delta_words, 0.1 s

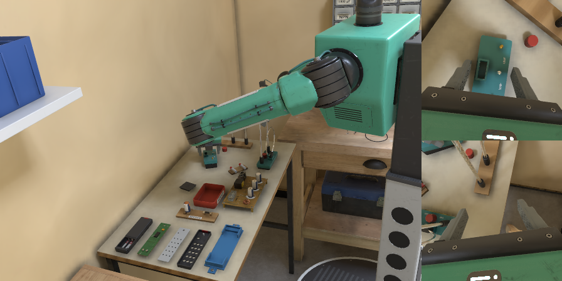R 162 764 1678, -55 84 2, 4 0 100, 88. L -97 843 1560, -4 88 47, 100 2 6, 70. Base. Camera 887, -5 45 89, 99 11 0

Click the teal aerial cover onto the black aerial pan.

R right 0 L left 9 up 11 away 1 tipright 1 B500500500
